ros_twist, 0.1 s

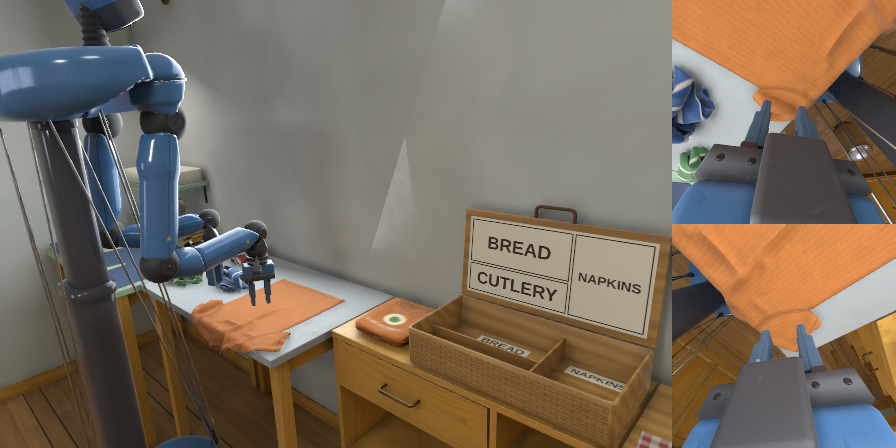R 312 -194 923, -4 1 -100, 90 -43 -4, 36. L 314 82 922, -4 -1 -100, -91 -42 4, 37. Base. Camera -470 -1396 1547, 66 70 -27, 71 -70 -7

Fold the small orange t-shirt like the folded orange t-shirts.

right_twist: {linear: {x: 0.152, y: -0.008, z: 0.000}, angular: {x: 0.01, y: -0.09, z: -0.59}}
right_gripper: {position: 0.036}
left_twist: {linear: {x: 0.156, y: 0.011, z: -0.002}, angular: {x: 0.05, y: -0.16, z: 0.72}}
left_gripper: {position: 0.037}
cmd_vel: {linear: {x: 0.000, y: 0.000}, angular: {z: 0.00}}
